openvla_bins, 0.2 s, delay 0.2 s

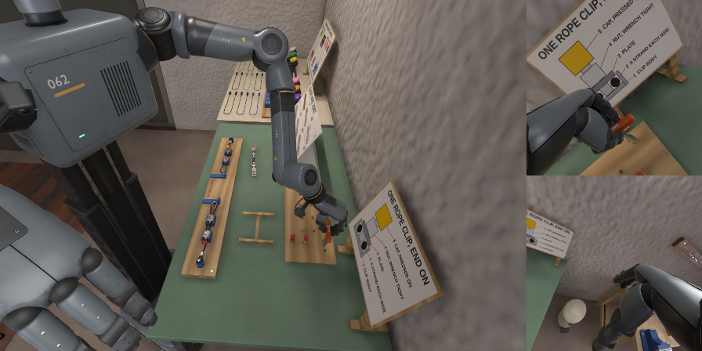R -167 118 254, -2 73 68, 88 33 -34, 96, tips 17 -13 122, 29 106 123, 6 107 125, -18 107 121. L 201 167 796, 0 73 68, -99 -10 11, 9, tips 17 -33 123, 25 -59 124, 6 -59 124, -14 -42 56. Base. Camera 794, 2 -73 -68

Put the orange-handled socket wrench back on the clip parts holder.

128 128 128 128 128 128 255 128 128 128 128 128 128 128 128 128 128 128 128 129 129 128 127 127 125 0 128 128 128 128 128 128 128 128 128 128 128 128 128 128 128
